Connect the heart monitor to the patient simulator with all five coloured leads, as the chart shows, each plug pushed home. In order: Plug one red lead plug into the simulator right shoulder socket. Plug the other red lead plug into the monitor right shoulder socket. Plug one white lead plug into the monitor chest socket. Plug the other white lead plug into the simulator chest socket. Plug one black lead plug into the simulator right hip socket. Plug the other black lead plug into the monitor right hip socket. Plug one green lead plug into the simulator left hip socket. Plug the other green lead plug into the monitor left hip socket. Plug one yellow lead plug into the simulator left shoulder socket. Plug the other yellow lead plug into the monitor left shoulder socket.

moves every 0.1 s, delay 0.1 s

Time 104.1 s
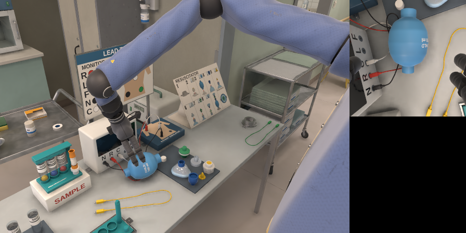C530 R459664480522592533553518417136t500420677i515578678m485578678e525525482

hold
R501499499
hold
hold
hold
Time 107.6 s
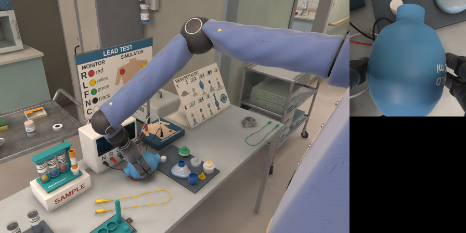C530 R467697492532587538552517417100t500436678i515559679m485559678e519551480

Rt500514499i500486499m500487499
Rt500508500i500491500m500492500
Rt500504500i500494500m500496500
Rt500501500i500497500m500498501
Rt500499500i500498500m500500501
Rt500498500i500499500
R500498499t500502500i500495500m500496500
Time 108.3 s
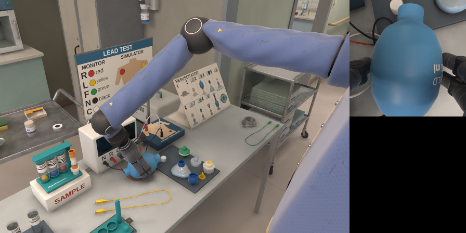C530 R467697492532587538552517417096t500438677i515556678m485556679e519551480

Ri500496500
R500498499t500502500i500497500
Rm500498500
Rt500501500i500498500
hold
Rt500508500i500495500m500494500
Rt500519499i500488499m500487499
Rt500529497i500480498m500480498
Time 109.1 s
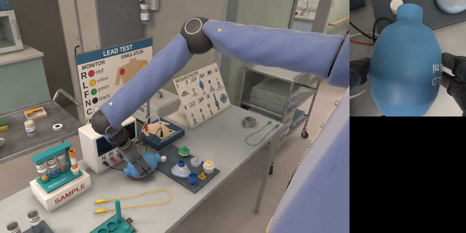C530 R467697492532587538552517417094t500438677i515555678m485554679e519551480

Rt500529497i500478497m500478497
R500494499500500501500i500478498
R501486499499500502500t500521498i500481498m500481498
R501476499499501503500t500514499i500486499m500486499
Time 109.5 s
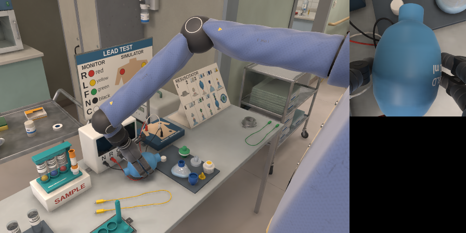C530 R466696492531587538552517417086t500444676i515552678m485552678e520550481

R502468498499501505500t500509500i500491500m500491500
R503462498498500506500t500505501i500494500m500494500e515468518
R502458498498500506500t500502501i500497500m500497500e518464518
R501459498498501506500t500501500i500498500m500498500e518469517
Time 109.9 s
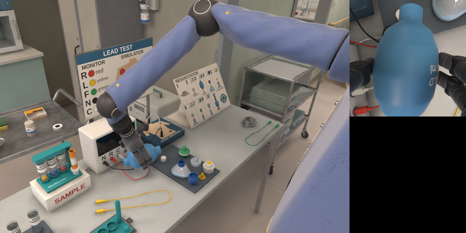C530 R467680492523591536550520416084t500443677i515550678m485550678e528534489

R502463499498501505500t500500499i500499500m500499500e518474516
R501474499498501504500t500499500e512484511
R500488498i500500499m500500499e505495505
Re499502500
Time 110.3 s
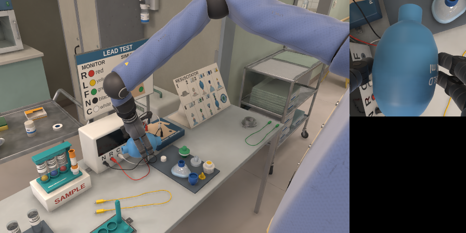C530 R467669492518593534548522415087t500441677i515550678m485550678e533525494

R500499498t500500499
Rt500502500i500498501m500500501
R505497503499500501500t500510500i500492500m500492500
R514495510498501505500t500519499i500485499m500485499
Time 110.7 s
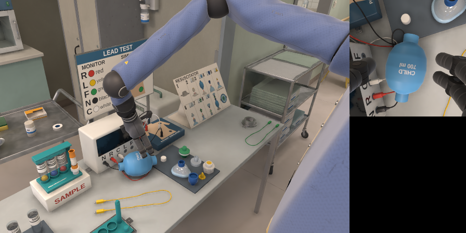C530 R467669492518593533548521415086t500442676i515550678m485551678e534525494

R517493512498501506500t500505500i500502500m500501500e525491525
R511495507e513494512
R502497500500500501500
hold
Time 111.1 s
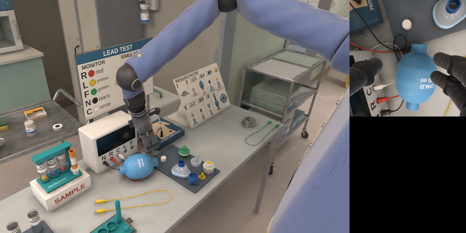C530 R472668496512594531546523414077t500450677i515549678m485549678e542521502

Rm500501500
hold
R501499500
R501498499
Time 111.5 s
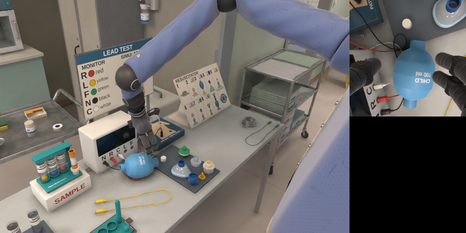C530 R472668496512594531546523414078t500449677i515550678m485550678e542521502

R500498498
hold
hold
hold
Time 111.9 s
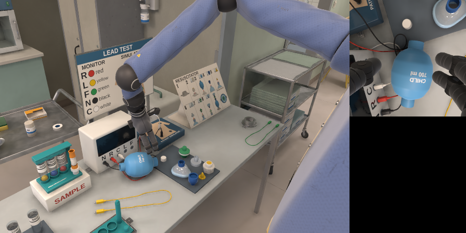C530 R472667495512594531546523414078t500449677i515550678m485550678e542521502

hold
hold
hold
hold
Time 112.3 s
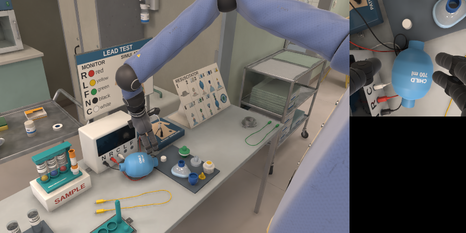C530 R472668495512594531546523414078t500449677i515550678m485550678e542521502

hold
hold
R495502497499501498500t500492500i500507500m500507500
R490504496499501495500t500484500i500516500m500516500
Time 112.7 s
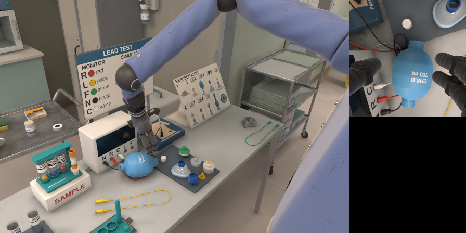C530 R471668495513594531546522414081t500447677i515551678m485551678e541522501

R487505495499501494500t500480500i500523500m500523500
R486505494498501494500t500483500m500518500
R487505494498501494500t500489500
R488505495499502494500
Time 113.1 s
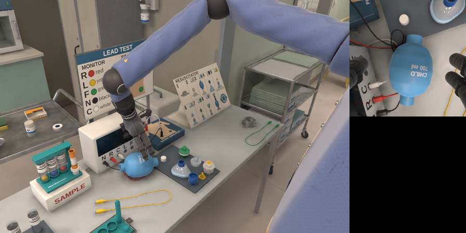C530 R466670494522594528546515412123t500427677i515572678m485573678e535526496

R488505495499502494500
R488505495499501494500i500501500
R487505495499501494500
R487505495499501495500
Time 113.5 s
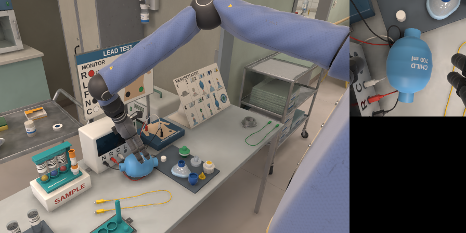C530 R460673492532592524545508411128t500424677i515574678m485574678e524535485

R488506495499501494500
R488505495499502494500
R488505494499502494500
R489505495499501495500
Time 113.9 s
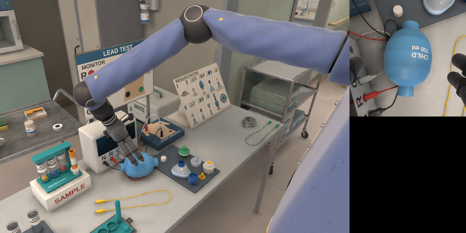C530 R455676490541589521543501410128t500424677i515574678m485574678e516544473

R495507497
R503510500
R509514503
R511518504500500500500
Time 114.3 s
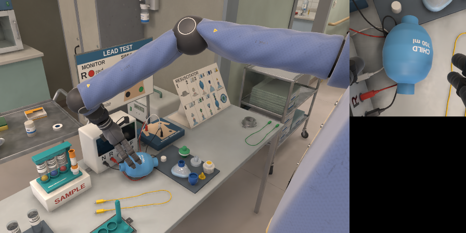C530 R454680490543588520543500410128t500424677i515574678m485574678e514548470

R512520505
R511521505
R511522504e501515503
R512522504
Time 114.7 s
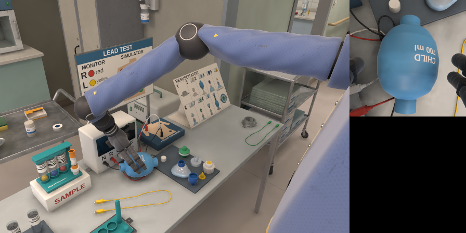C530 R460691493543588520542500409128t500424677i515574678m485574678e515555473

R512520504
R512521504
R511520504
R510518504
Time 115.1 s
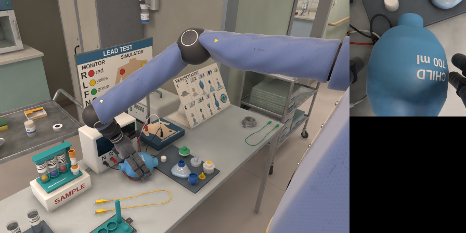C530 R464699495543588520542500409128t500424677i515574678m485574678e517559476

R507513503
R506510501
hold
hold
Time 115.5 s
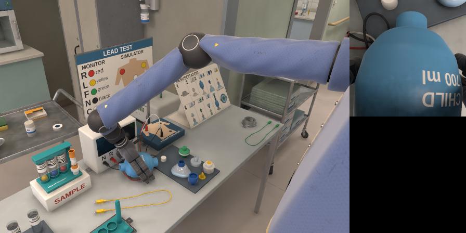C530 R467705496543588520543500409128t500424677i515574678m485574678e518563478

R500498499
Rt500505500i500496500m500497500
Rt500512500i500488500m500489500
Ri500488500m500489500
Rt500508500i500488500m500489500
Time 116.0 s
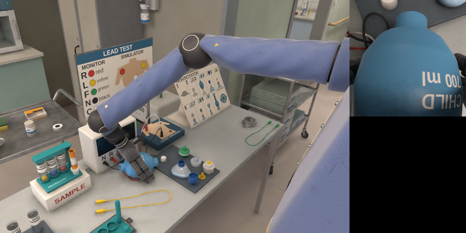C530 R467705496543588520543500409119t500429677i515570678m485570678e518563478

Rt500505500i500488500m500489500
Rt500504500i500488500m500489500
Rt500506500i500488500m500489500
Rt500508500i500488494m500488497
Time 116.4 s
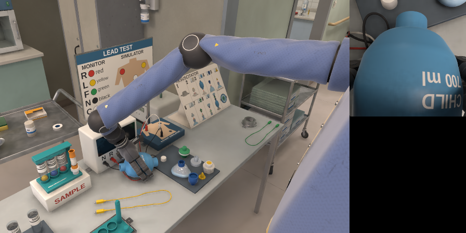C530 R467705496543588520543500409093t500438677i515553678m485554678e518563478

Rt500498500i500499500m500498499
Rt500511500i500490500m500493500
Rt500526498i500478500m500482499
Rt500534495i500472496m500475497
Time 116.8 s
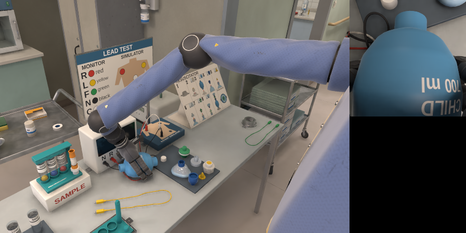C530 R467705496543588520543500409088t500440677i515551677m485549677e518563478

Rt500531495i500473495
Rt500529496i500473492m500476495
Rt500529496i500473489m500476492
Rt500530495i500473486m500477488
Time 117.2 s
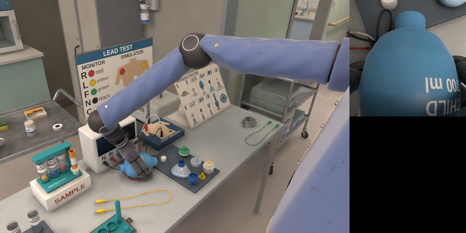C530 R467705496543588520543500409074t500449676i515546677m485544677e518563478

hold
Rt500527496i500478489m500482490
Rt500524497i500481491m500485492
R501497499t500519498i500484492m500488493
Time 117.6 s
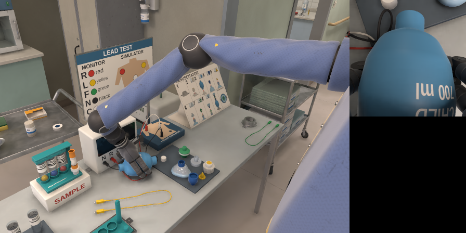C530 R467705496543588520543500409068t500450676i515542670m485539671e518563478

R501490499500500501500t500515499i500486494m500491495
R502482498500501503500t500512499i500488495m500493496
R503472498499501505500t500509499i500491496m500495497
R503465497498501506500t500504500i500496498m500497498
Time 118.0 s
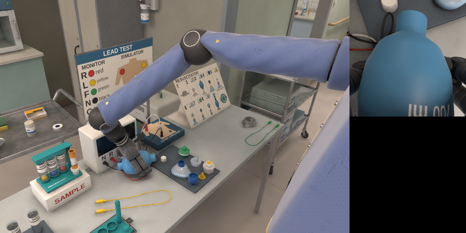C530 R467702496541589520542501409060t500454676i515537665m485537667e520559481

R503459498498502506500t500500501i500500499m500498498e517464523
R503458497498502506500t500498501
R502461497498502506500t500500501i500500499m500499499
R501467497498502505500t500510498i500495498m500494498
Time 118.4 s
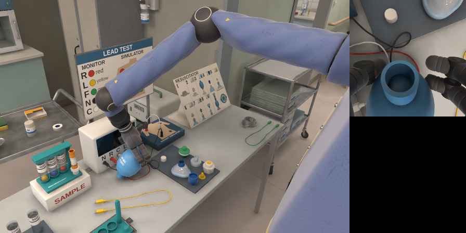C530 R468684495532593517540503408055t500456676i515533662m485535664e531539495

R502482498t500521495i500491499m500490499
R501493499t500475501i500511511m500509509
Rt500473502m500512509
Rt500483501m500512506
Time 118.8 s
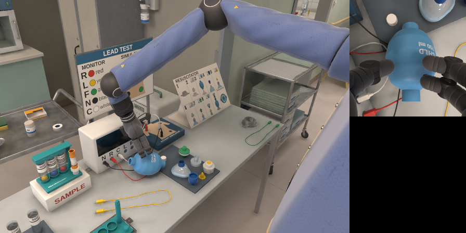C530 R469677495529594516539504408043t500465675i515530664m485531666e534535497

Rt500489499
Rt500491500i500501500
Rt500493500
Rt500503500
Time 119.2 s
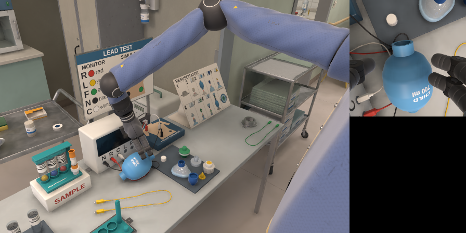C530 R468677495529594516538503408082t500438677i515543672m485542672e534535497

Rt500511500
Rt500514500
Rt500512499
Rt500511494
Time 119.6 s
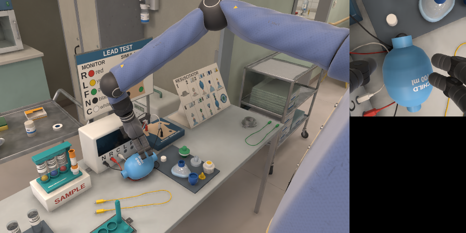C530 R468677495529594515538503408075t500445677i515543672m485542672e534536497

Rt500510499i500492499m500493499
Rt500503495i500500499m500500501
Rt500500497i500501500m500501500
hold
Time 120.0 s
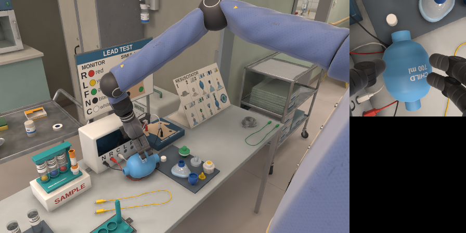C530 R468677495529594516538503408060t500457672i515540671m485540672e534536497

Rm500502500
hold
Ri500501500
hold
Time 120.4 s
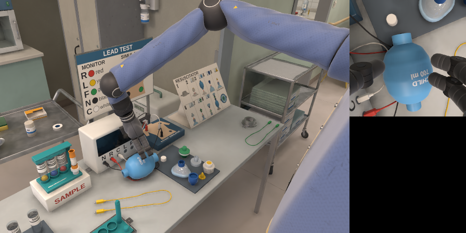C530 R468677495529594516538503408063t500456670i515542672m485542672e534536497

hold
R497498496501499499500t500499502i500502502m500501502
R494498493502497498500t500490506i500509506m500510506
R492498492503496498500t500482506i500515505m500515505
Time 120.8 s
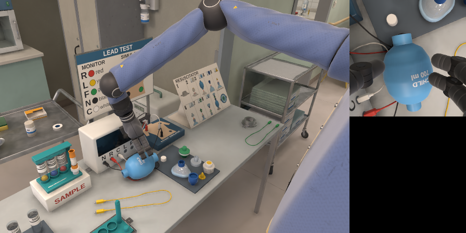C530 R468677495530594516539503408065t500456671i515543672m485543673e533536496

R493498492503496498500t500477504i500520503m500521503
R493498493502497498500t500479501i500522501m500522501
R493498493502497498500
R493498492502496498500
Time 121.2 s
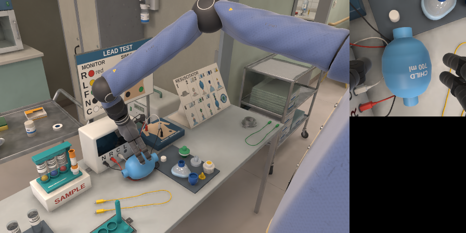C530 R464677492532592521544505411117t500429677i515568678m485569678e526536488

R493498492503496498500t500497500
R493498493503497498500t500499500
R493498493502497497500
R493498493502497497500e485505478
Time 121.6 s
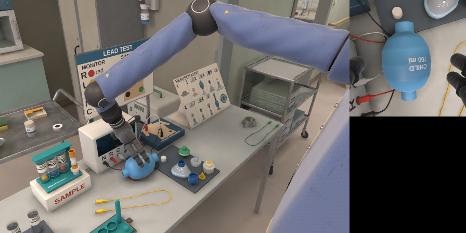C530 R462677490533591525549506413126t500425677i515573678m485573678e523537483

R493498492503496498500
R493498492503496498500
R494500492502497497500
R493498493502497497500
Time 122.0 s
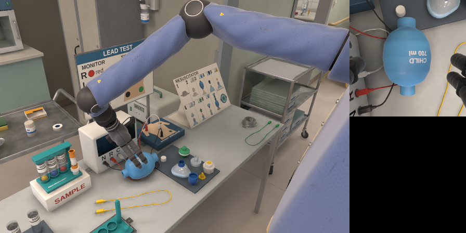C530 R458676487536589530554507416126t500425677i515573678m485573678e517538475

R494498494502497498500
R493499493502497498500
R494499494502497498500
R499503497502498498500
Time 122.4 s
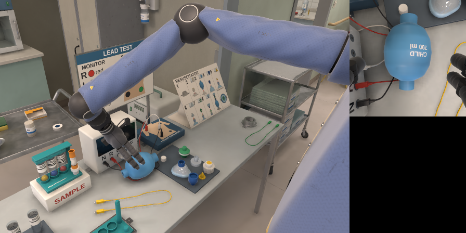C530 R455676485538587533557506418126t500425677i515573678m485573678e513540468

R504508503
R508515506
R510518508
R511521508
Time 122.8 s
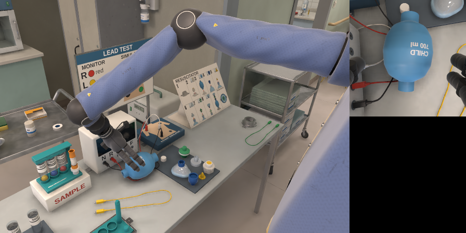C530 R456680486539585535559507420126t500425677i515573678m485573678e512544466

R510521508
R510521509
R511521508
R511520508
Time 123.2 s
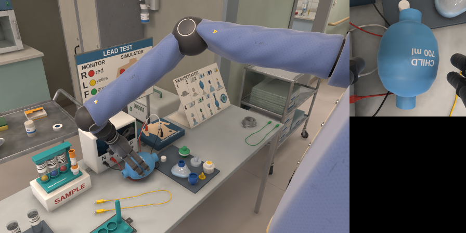C530 R460690489539585535559506419126t500425677i515573678m485573678e513550469

R510519508
R508515506
R505510504
R503505502e498505500
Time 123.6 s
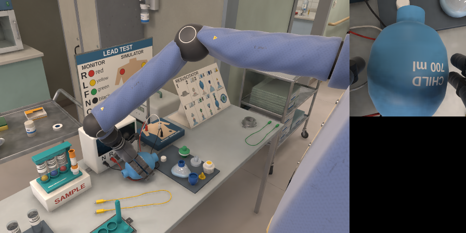C530 R464698493539585535559506419126t500425677i515573678m485573678e515555473

hold
hold
Rt500505500i500495500m500496500
Rt500513500i500488500m500488500
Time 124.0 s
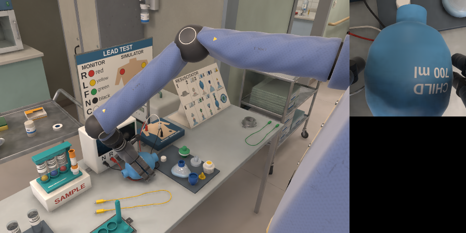C530 R465700494539585535559507420126t500425677i515573678m485573678e515556473

Ri500488500
Ri500488500m500488500
Rt500504500i500495500m500495500
Rt500497500
